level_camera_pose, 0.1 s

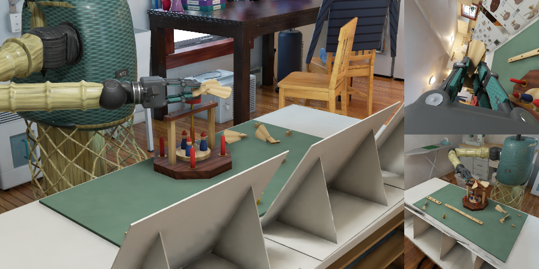R -35 439 1596, 97 2 25, -2 100 0, 21. Base. Camera 702, -1 34 94, 100 2 0
R491610649597502525498600500021 B500500500

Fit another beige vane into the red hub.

R491611649597502525498600500013
